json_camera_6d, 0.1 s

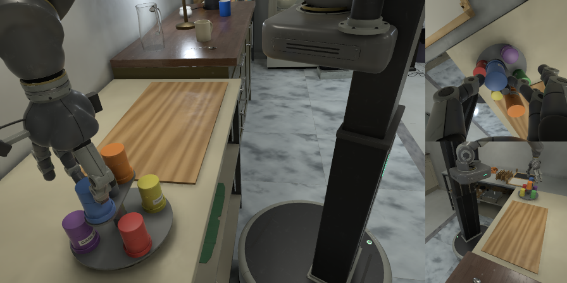R -220 74 525, 7 82 57, -76 -33 56, 46, tips 0 -36 175, 30 95 176, 0 34 178, -30 95 176. Base. Camera 533, -8 -82 -56
{"arm": {"position": [-0.220, 0.074, 0.525], "rotation": [-0.645, 0.474, -0.599, -0.761, -0.329, 0.559], "gripper": 0.046, "thumb": [0.000, -0.036, 0.175], "index": [0.030, 0.095, 0.176], "middle": [0.000, 0.034, 0.178], "ring": [-0.030, 0.095, 0.176]}, "base": [0.000, 0.000, 0.000]}

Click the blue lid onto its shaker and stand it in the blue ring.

{"arm": {"position": [-0.220, 0.075, 0.526], "rotation": [-0.645, 0.474, -0.600, -0.761, -0.329, 0.559], "gripper": 0.057, "thumb": [0.000, -0.042, 0.175], "index": [0.030, 0.107, 0.170], "middle": [0.000, 0.040, 0.178], "ring": [-0.030, 0.107, 0.170]}, "base": [0.000, 0.000, 0.000]}
